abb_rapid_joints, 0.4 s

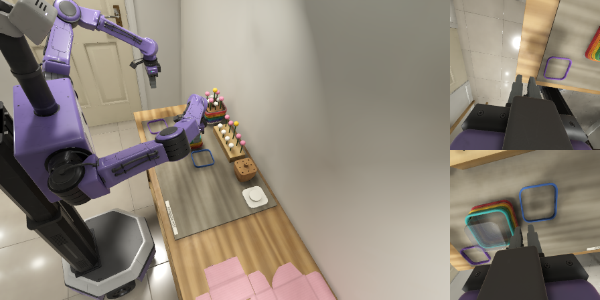R joints 102 6 65 69 -45 -86 89, 558 6 119, 1 0 -100, -12 -99 0, 14. L joints 155 43 4 102 -30 -70 26, 482 401 191, 0 0 -100, -11 -99 0, 14. Torso joints 755. Base. Camera 184 -753 989, 40 54 -74, 87 -48 12
T_ROB_R: MoveAbsJ [101.8,5.9,64.5,68.6,-44.8,-85.7,88.8], vmax, fine, tool0;
T_ROB_R: g_MoveTo 14.1;
T_ROB_L: MoveAbsJ [155.4,43.2,3.6,102.1,-29.5,-69.9,25.7], vmax, fine, tool0;
T_ROB_L: g_MoveTo 14.1;
Set_torso [755.3];
Set_base [0.0,0.0,0.0];

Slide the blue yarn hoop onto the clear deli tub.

T_ROB_R: MoveAbsJ [97.3,16.4,60.3,73.0,-51.8,-78.2,81.9], vmax, fine, tool0;
T_ROB_L: MoveAbsJ [155.5,43.2,3.6,102.1,-29.6,-69.9,25.7], vmax, fine, tool0;
